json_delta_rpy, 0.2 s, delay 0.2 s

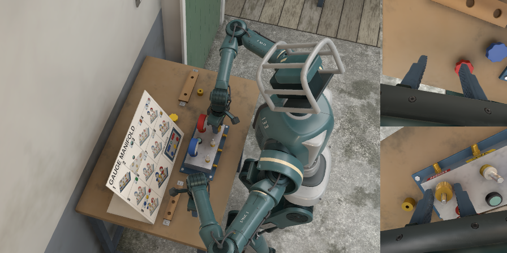R 313 -74 71, -1 0 -100, 21 98 0, 36. L 295 285 62, 0 0 -100, 8 -100 0, 56. Base. Camera 80 984 1784, 17 -51 -85, -95 -30 -1

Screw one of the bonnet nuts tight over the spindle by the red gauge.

{"right": {"position": {"x": 0.0, "y": 0.1, "z": 0.0}, "rotation": {"roll": -0.2, "pitch": -0.3, "yaw": 23.0}}}
